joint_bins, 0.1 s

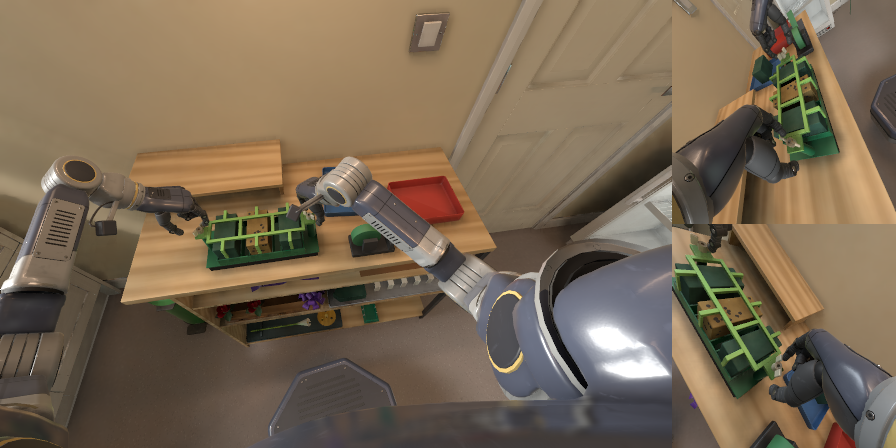R joints 33 35 -65 99 22 -76 18, 510 -72 134, 0 0 -100, 93 38 0, 28, tips 15 17 124, 15 76 126, 6 43 74, -10 40 66, -21 39 60. L joints 42 57 -57 61 81 -86 -73, 553 225 135, 0 0 -100, -18 98 0, 28, tips 15 -17 124, 15 -76 125, 6 -43 74, -10 -40 66, -22 -39 60. Torso joints 645. Base. Head -16 56. Camera 103 -19 694, 53 -15 -83, -27 -96 0

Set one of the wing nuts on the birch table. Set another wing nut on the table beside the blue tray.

127 126 127 131 125 126 130 74 128 128 128 128 128 128 128 128 128 128 128 128 128 128 128 126 131 129 120 130 126 120 75 128 128 128 128 128 128 128 128 128 128 128 128 128 128 128 128 128 128 128 128 128
